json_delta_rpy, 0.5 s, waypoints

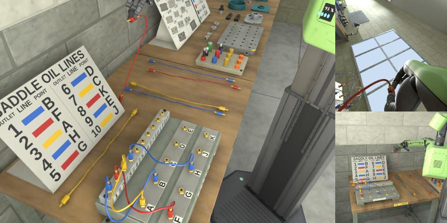R 452 -448 385, 64 50 -58, 1 75 66, 3, tips 17 34 106, 18 59 108, 7 45 62, -10 43 55. Base. Camera 847 269 706, -46 -60 -65, -81 59 3

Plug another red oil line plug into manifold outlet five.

{"arm": {"position": {"x": -40.9, "y": 141.8, "z": -6.1}, "rotation": {"roll": 21.7, "pitch": -1.1, "yaw": 14.1}, "grip": 0.00, "thumb": {"thumb_x": 2.1, "thumb_y": 21.1, "thumb_z": -13.0}, "index": {"index_x": 3.6, "index_y": -19.0, "index_z": -11.0}, "middle": {"middle_x": 0.0, "middle_y": 0.0, "middle_z": -0.1}, "ring": {"ring_x": 0.0, "ring_y": -0.8, "ring_z": 0.6}}}
